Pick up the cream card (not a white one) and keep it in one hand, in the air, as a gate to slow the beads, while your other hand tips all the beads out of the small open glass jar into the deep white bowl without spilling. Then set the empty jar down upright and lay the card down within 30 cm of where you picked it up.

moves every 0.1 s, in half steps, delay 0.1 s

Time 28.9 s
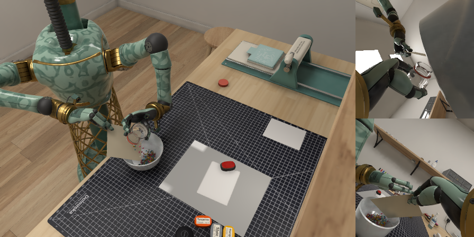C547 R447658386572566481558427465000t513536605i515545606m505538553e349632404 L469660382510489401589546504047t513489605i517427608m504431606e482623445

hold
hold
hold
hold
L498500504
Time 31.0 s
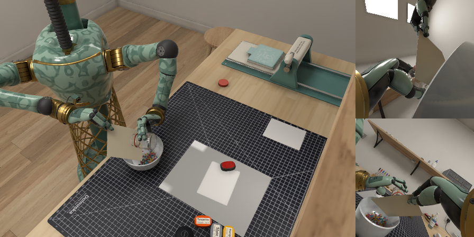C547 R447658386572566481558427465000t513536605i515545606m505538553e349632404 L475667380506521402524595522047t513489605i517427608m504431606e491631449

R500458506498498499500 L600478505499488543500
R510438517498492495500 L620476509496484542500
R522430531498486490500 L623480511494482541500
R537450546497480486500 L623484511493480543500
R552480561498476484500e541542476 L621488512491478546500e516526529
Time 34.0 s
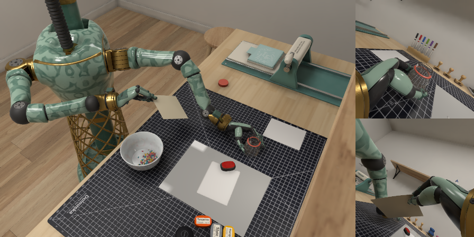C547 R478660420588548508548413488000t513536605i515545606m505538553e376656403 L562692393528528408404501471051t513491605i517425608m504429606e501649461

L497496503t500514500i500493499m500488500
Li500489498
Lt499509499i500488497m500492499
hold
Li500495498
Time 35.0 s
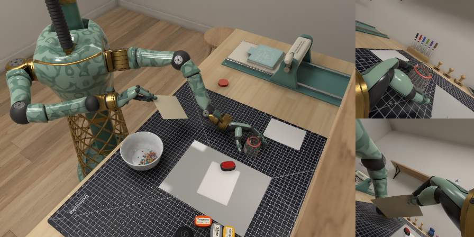C547 R478660420588548508548413488000t513536605i515545606m505538553e376656403 L562692393528528408404501471077t512504604i518412604m503417605e501649461

R509512515499496497500e519506506
R518524525497494497500e525536513 L496492509
R522538529497494497500e533556518 L493482523
R521546528498494495500 L487472536
R511542520500496496500 L480466542e503482549
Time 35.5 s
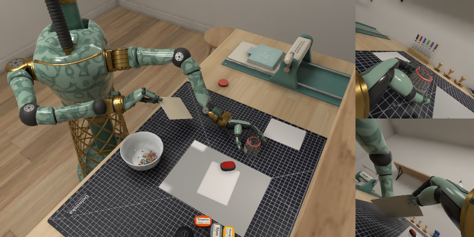C547 R483667425588546511547412491000t513536605i515545606m505538553e380661405 L561690396528528408404501471075t512504604i517417605m503417605e501648464

R504536510499498497500 L478464543e494460534
R500538504499498497500 L472456545e485438520
R497544503497498497500 L466442549500500500500e471414507
R495546502 L460428553e455400498
R495540502499500497500 L458420554e438398487
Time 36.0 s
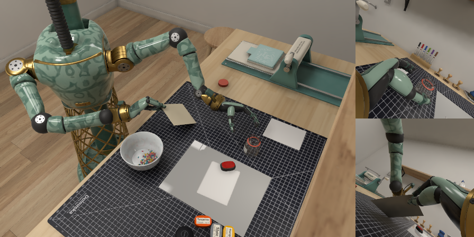C547 R485679427590543513544410494000t513535605i515545606m505538553e382677410 L555678408528528408404501471075t512504604i517417605m503417605e498634473

R497526503 L457416551e424402474
L454414548e414414468
R497502503 L454418543e411430469
L457424540e415448471
L464438533e430466475
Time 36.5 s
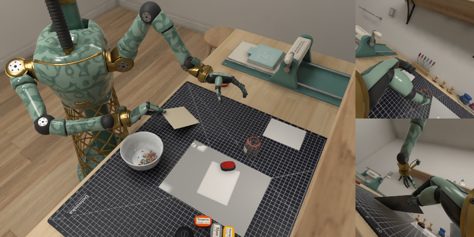C547 R485684427590542513543410494000t513535605i515545606m505538553e382682413 L545658420528528408404501471075t512504604i517417605m503417605e476608469

L473454523e451480482
L484472513e473490487
L493488506e492498492
hold
L497498501500500500500
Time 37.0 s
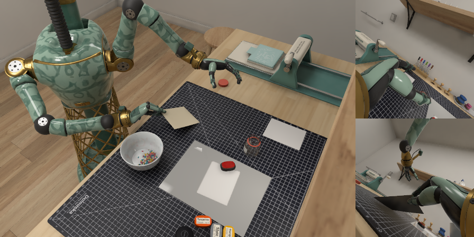C547 R485684427590542513543410494000t513535605i515545606m505538553e382681413 L539648426528528408404500471075t512504604i517417605m503417605e464602466

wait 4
R497498503 L497500501
hold
hold
hold
Rt500505498i500494498m500500501
Rt500485502i498514502m500499504
Rt500465500i498536500m500500506
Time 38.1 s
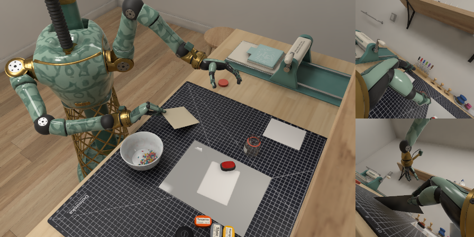C547 R485684427590542513543410494000t513535605i515545606m505538554e382681413 L539648426528528408404500471075t512504604i517417605m503417605e463602466

Rt501458499i499540499m500500505
hold
Rt500480496i500516496m500500504
hold
hold
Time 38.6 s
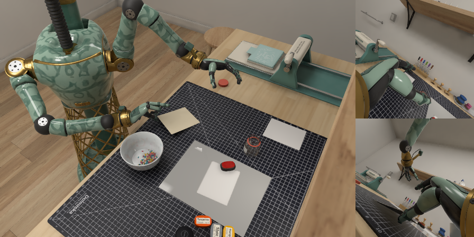C547 R485684427590542513543410494053t513495605i513584606m505537559e382681413 L539648426528528408404500471075t512504604i517417605m503417605e463602466

hold
Ri500501500
hold
R492498503
R480498502
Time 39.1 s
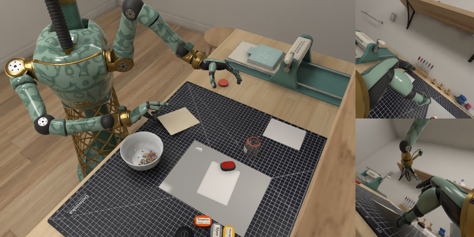C547 R485684427590542513543410494062t513489603i513589604m505537562e382681413 L539648426528528408404500471075t512504604i517417605m503417605e463602466

R464496498498500499500e471510488
R450488496e458506480
R448472495
R458446497
R471430501
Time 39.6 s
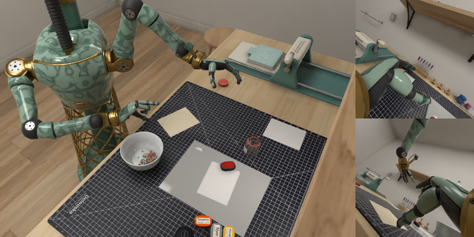C547 R474679425590542512543410494061t513489603i513589604m505537562e373681408 L539648426528528408404500471075t512504604i517417605m503417605e463603466

R480432502
R484444502
R488458502
R490472502
R493486501
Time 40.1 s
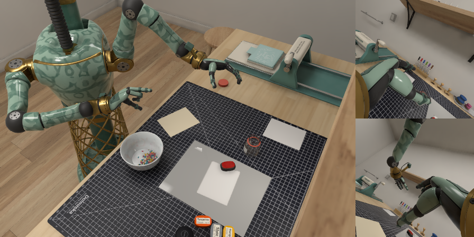C547 R470665425590542512543410495061t513489603i513589604m505537562e370665402 L539648426528528408404500471075t512504604i517417605m503417605e463603466

hold
hold
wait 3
R499498502
hold
R497500501
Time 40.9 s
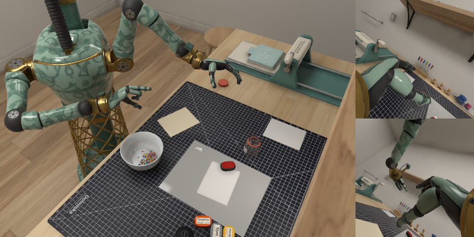C547 R470663425590542512543410494061t513489603i513589604m505537562e369664401 L539648426528528408404500471075t512504604i517417605m503417605e463603466

hold
hold
hold
hold
hold
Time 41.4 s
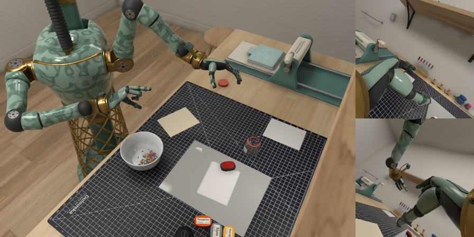C547 R470664425590542512543410494061t513489603i513589604m505537562e369664401 L539648426528528408404500471075t512504604i517417605m503417605e463603466

hold
hold
hold
hold
hold
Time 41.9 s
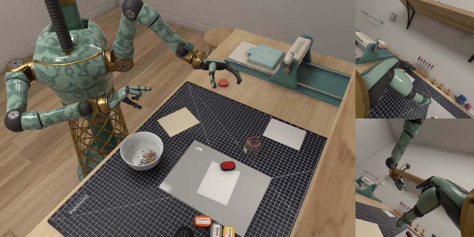C547 R470664425590542512543410494061t513489603i513589604m505537562e369664401 L539648426528528408404500471075t512504604i517417605m503417605e463603466

done
